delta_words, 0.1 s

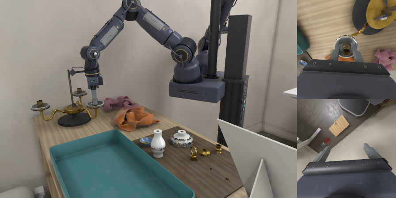R 535 84 1639, 0 100 0, -100 0 4, 110. L -266 301 975, 0 100 0, -25 0 97, 41. Base. Camera 430, -1 29 96, 100 2 0

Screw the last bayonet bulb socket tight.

R right 0 L right 1 tipaway 0 close 40 B500500500
